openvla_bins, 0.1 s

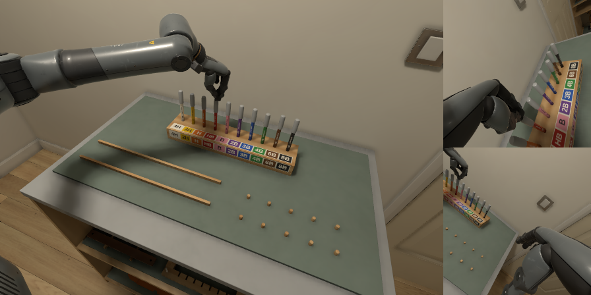R 336 63 291, -5 72 69, 33 -64 69, 96, tips 17 -13 122, 29 106 123, 6 107 125, -18 107 121. L -16 -159 709, -3 68 73, -84 38 -39, 0, tips 15 -49 119, 24 -52 125, 6 -51 124, -14 -43 56. Base. Camera 562, 4 -73 -69

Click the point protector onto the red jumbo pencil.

128 128 128 128 128 128 255 128 128 128 128 128 128 128 128 128 128 128 128 132 126 125 128 128 128 0 128 128 128 128 129 127 128 128 128 128 128 128 128 128 128
